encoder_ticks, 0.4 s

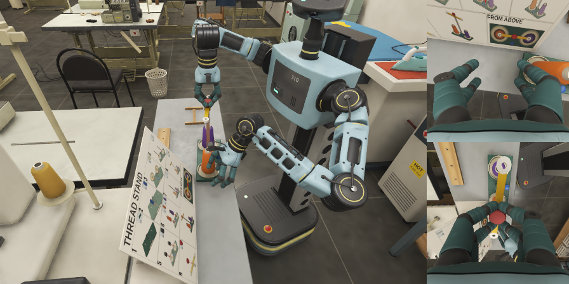R joints 112 26 -86 95 112 -102 -87, 426 -54 300, 0 0 -100, -94 35 0, 0, tips 20 -6 130, 19 8 130, -19 8 130, -19 -8 131. L joints 52 46 -53 124 51 -92 140, 482 141 131, 44 -11 -89, -22 -97 1, 61, tips 19 39 131, 19 -39 131, -19 -39 131, -19 39 131. Torso joints 621. Base. Camera 725 631 754, -32 -68 -66, -91 42 1
3328,2340,1073,3133,3318,893,1060,0,20,-6,130,19,8,130,-19,8,130,-19,-8,131,2641,2576,1441,3462,2630,998,3636,61,19,39,131,19,-39,131,-19,-39,131,-19,39,131,621,0,0,2048

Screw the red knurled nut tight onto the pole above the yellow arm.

3390,2341,999,3133,3366,939,1715,0,19,1,126,19,-6,123,-19,-6,124,-19,6,123,2640,2577,1440,3462,2629,999,3637,62,19,39,131,19,-40,131,-19,-40,131,-19,38,131,622,0,0,2048
